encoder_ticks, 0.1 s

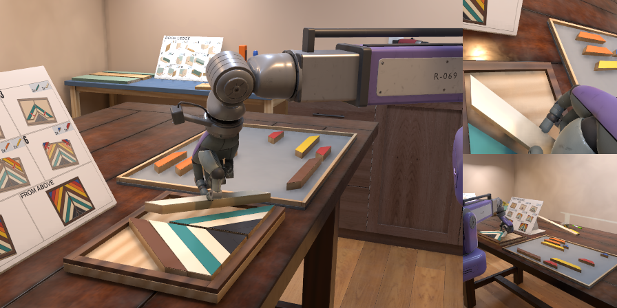R joints -36 90 82 -21 -89 87, 552 302 50, -17 21 -96, 62 -74 -27, 3, tips 18 30 105, 18 63 105, 7 33 70, -8 29 64, -17 31 56. Torso joints 680. Base. Camera 210 1158 392, 32 -91 -27, -94 -34 1
1638,3077,82,1807,1040,3034,3,18,30,105,18,63,105,7,33,70,-8,29,64,-17,31,56,680,0,0,2048

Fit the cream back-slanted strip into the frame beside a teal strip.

1639,3076,83,1813,1039,3035,0,18,38,99,20,54,101,7,33,69,-8,29,63,-16,31,57,680,0,0,2048
